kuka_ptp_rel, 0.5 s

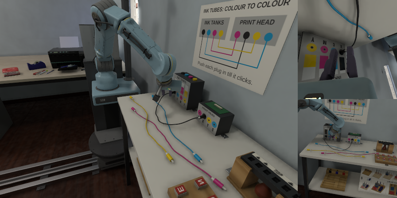R joints 1 44 34 94 -17 74 -142, 496 247 83, -42 28 -86, -55 -83 -1, 22. Torso joints 439. Camera 1091 -53 388, -84 30 -46, 33 94 2

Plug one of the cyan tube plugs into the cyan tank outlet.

PTP_REL {A1 0.70, A2 -3.04, A3 4.24, A4 13.55, A5 -7.17, A6 -2.03, A7 -11.17}
